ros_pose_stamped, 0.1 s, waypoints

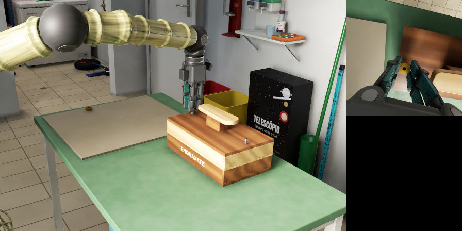R 896 -358 146, -1 -1 -100, 3 -100 1, 25. Camera 291 -1533 633, 38 85 -37, 91 -41 0
pose: {position: {x: 0.8956, y: -0.3583, z: 0.1456}, orientation: {x: 1.000, y: 0.013, z: -0.007, w: 0.003}}
gripper: {position: 0.0246}

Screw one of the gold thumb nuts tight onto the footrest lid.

pose: {position: {x: 0.8952, y: -0.3580, z: 0.1416}, orientation: {x: 1.000, y: 0.009, z: -0.006, w: 0.003}}
gripper: {position: 0.0150}
